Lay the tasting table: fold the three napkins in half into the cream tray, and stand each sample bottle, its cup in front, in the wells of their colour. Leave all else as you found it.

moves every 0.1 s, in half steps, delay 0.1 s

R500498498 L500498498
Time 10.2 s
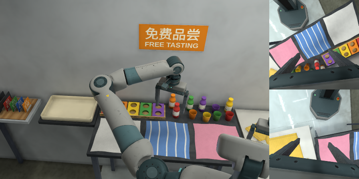C539 R648730420500600500409500542128e715673369 L547716477500600500409500542128e466661452

R500500500500502500500 L504500496500502500500
R498500504500506500492 L508502496500506500492
R497504514500514500500 L518508493500514500500
R495506524500522500492 L530514490500522500492
R492510537500532500500 L543522488500532500500
R490512545500540500491 L553528485500540500491
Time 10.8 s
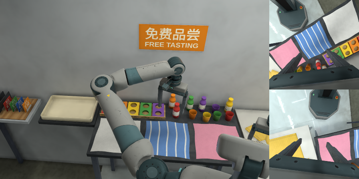C539 R647730422500600500412500547112e714673371 L548717476500600500412500547112e468662453

R489514551502546500500 L561532483500546500500
R487516555502548500492 L563534482500548500492
R487516555502548500500 L563536482500550500500
R487516555502548500492 L563534482502548500492
R487516555500548500500 L563536482500548500500e555508523
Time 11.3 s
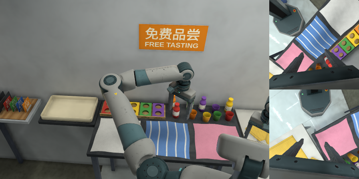C539 R645734433500600500431500572087e709674378 L561724474500600500431500572087e479664458

R487516555502548500492 L565534480500548498492e559512523
R487516555502550500500 L565536482500550498500e557510521
R489516557502550500492 L565536482500550498492e557518521
R487516555502550500500 L563534482502550500500
R487516555500548500491 L563534482502548500491
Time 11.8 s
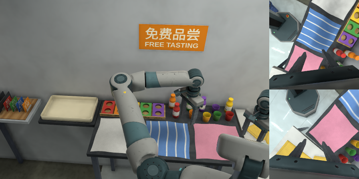C539 R643737444500600500458500591071e703676385 L573731471500600500458500591071e489666462

R487518553502548500500 L563536482500548500500
R489520551502548500492 L561536483500548500492
R490524545502548500500 L557540483500550498500
R490526541502548500496 L551542485500550498496
R490536539500544500500 L547552485500544498500
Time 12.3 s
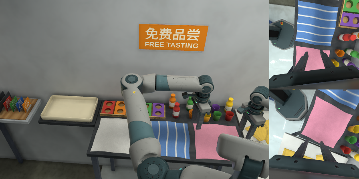C539 R640740453500600500486500599054e698677390 L583737469499600500485500599054e499670465

R490548539500538500500 L543564486500538500500
R492564537500526500500 L539576488502526500500
R494576528502516500500e479540521 L530586490e539548508
R495574518 L520578493e522538505
R499560510 L510564495e514534503
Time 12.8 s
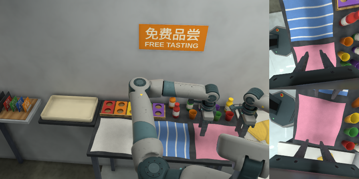C539 R639750460500600499509501600050e692683395 L591750467500600500509500600050e507677467

R500540502 L504540496e508524502
hold
hold
hold
L500500498
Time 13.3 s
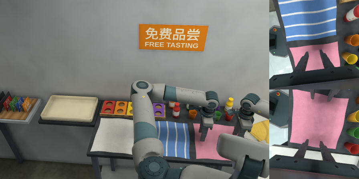C539 R638759462500600500510500599050e692687395 L593758466500600500510500600050e508681467

hold
hold
hold
hold
R500496496 L500496496
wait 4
R500506498 L500504498
R500514498 L500512500
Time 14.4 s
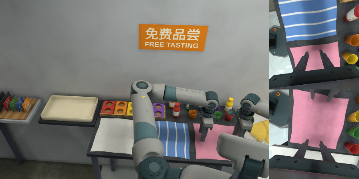C539 R638758462500600500510500600050e692687395 L593759466500600500510500600050e508681467

R500526498 L500526500
R498534498 L502536502
R498536498 L502538502500502500500
R500534500 L502532502
R500526500 L500524500
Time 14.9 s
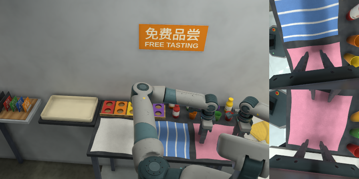C539 R638765462500600500510500600050e691690395 L593765467500600500510500599050e509685467

R500518498 L500518498
R500512498 L500512498
R500508498 L500508498
hold
hold
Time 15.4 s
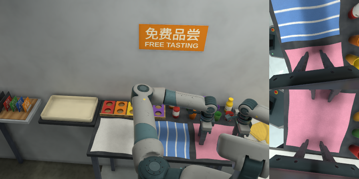C539 R638767462500600500510500600050e691692395 L593767467500600500510500599050e509686467

R500504498500500500493 L500504498500500500493
hold
hold
hold
R500504498500500500493 L500504498500500500493
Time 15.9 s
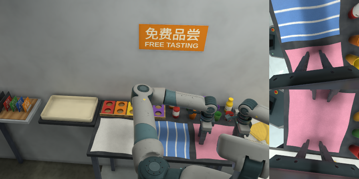C539 R638767462500600500510500600043e691692395 L593767467500600500510500599044e509686467

hold
R500504498500500500497 L500504498500500500497
hold
R500504498500500500495 L500504498500500500495
hold
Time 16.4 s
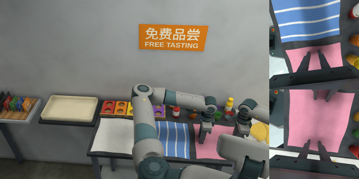C539 R638767462500600500510500600030e691692395 L593767467500600500510500599030e509686467

R500504498500500500492 L500504498500500500492
hold
R500504498500500500493 L500504498500500500493
hold
R500504498500500500497 L498504498500500500497
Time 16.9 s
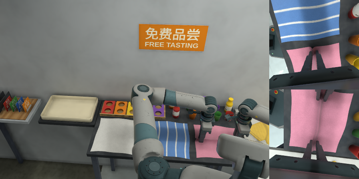C539 R638767462500600500510500600016e691692395 L593767467500600500510500599016e509686467

hold
R500504498500500500496 L498504498500500500496
hold
R500504498500500500497 L498504496498500500497
hold
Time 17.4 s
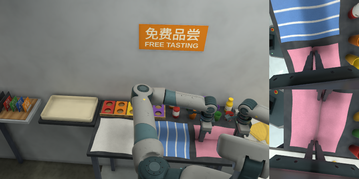C539 R638767462500600500510500600003e691692395 L593767467500600501510499599003e509686467

R500504498500500500506 L500504498500500500506
hold
hold
hold
R500504498500500500495 L498504498500500500495
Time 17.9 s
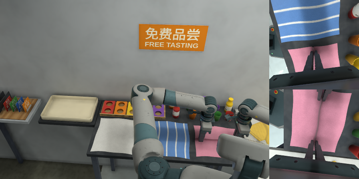C539 R638767462500600500510500599007e691692395 L593767467500600501510499599007e509686467

hold
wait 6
R500498498 L500500498
R500490498 L500492498
R500476498 L500476498
R500458498 L500458498
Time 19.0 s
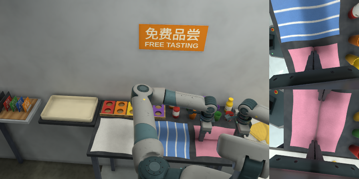C539 R638767462500600500510500599002e691691395 L593767467500600500510500599002e509686467

R500438498 L498438496
R500428496 L498428496e504460500
R502422498 L500424496e502454498
R500422496 L500422496
R500422494 L500422496498500502500
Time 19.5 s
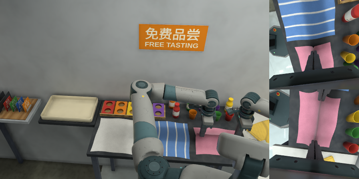C539 R638754462500600500510500599002e692684395 L593754467500600501510499599002e508678467

R500420494 L500420494
R499420490 L500418492
R499422490 L499420488
R499420488 L499420486
R499420486 L499422484
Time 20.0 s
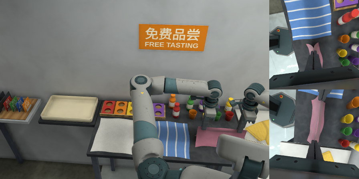C539 R638739461500600500510500600002e692676395 L593739466500600500510500599002e508671466

R499422482 L499422484
R499422482 L499424482e502456494
R499428482 L499428482
R501436484 L499436484
R499450486 L499450486
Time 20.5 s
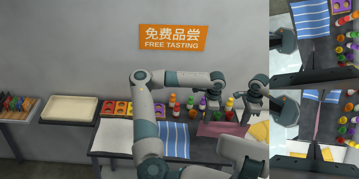C539 R638726458500600500510500599002e692669393 L593726463500600500510500599002e508664465

R499464490 L499464490
R500478494 L500478494
L500488496
hold
hold
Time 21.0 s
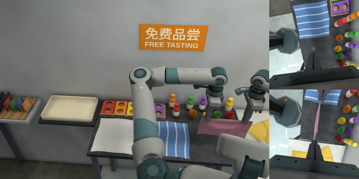C539 R638721457500600500510500599002e692666393 L592721462500600500510500599002e508660464

R500498496
hold
B500501501
B500505509
B500514524
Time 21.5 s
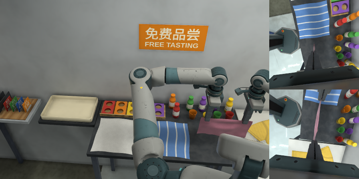C539 R637721457500600500509500600002e691666394 L591721462499600500510500600002e506660464

B499524542
B498533556
B498538566
B498541570
B497540569
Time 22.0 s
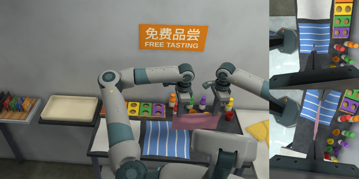C539 R591721475500600500489500599002e658665423 L546721470500600499490501599002e463660455

L504496496502500500500 B497535562
B498528551
L506496496 B500519535
B500510517
B501507504
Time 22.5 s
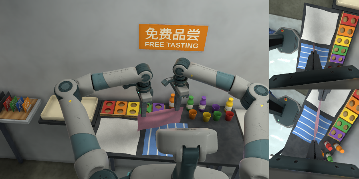C539 R555720481501600500474500597002e631665440 L511720470501600500474500597002e433660443

B504513499
B509525499
B512536500
B515547500
B517554499
